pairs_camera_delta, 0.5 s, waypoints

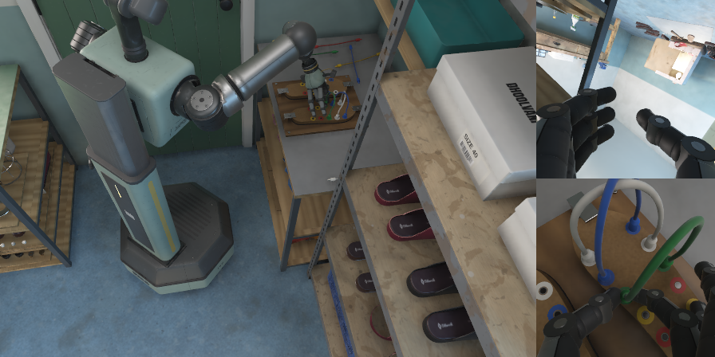R 229 -307 1696, 43 73 53, -42 68 -60, 5, tips 0 -12 144, 23 77 145, 0 11 146, -23 78 145. L -730 -50 1809, -49 75 -43, 83 56 3, 22, tips 0 21 145, 23 -19 147, 0 -19 147, -23 -19 147. Base. Camera 2089, 4 -54 -84

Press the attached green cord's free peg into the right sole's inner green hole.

R: position x=+1 y=+1 z=+2 rotation rx=+0.1 ry=-0.2 rz=+0.1 grip=-5 thumb thumb_x=+0 thumb_y=+31 thumb_z=-20 index index_x=+0 index_y=+0 index_z=+0 middle middle_x=+0 middle_y=-48 middle_z=-40 ring ring_x=+0 ring_y=+0 ring_z=+0 | L: position x=+1 y=-1 z=+0 rotation rx=+0.0 ry=-0.1 rz=+0.0 thumb thumb_x=+0 thumb_y=+1 thumb_z=+0 index index_x=+0 index_y=+0 index_z=+0 middle middle_x=+0 middle_y=+0 middle_z=+0 ring ring_x=+0 ring_y=+0 ring_z=+0 | base forward=+0 left=+0 turn_left=+0.0
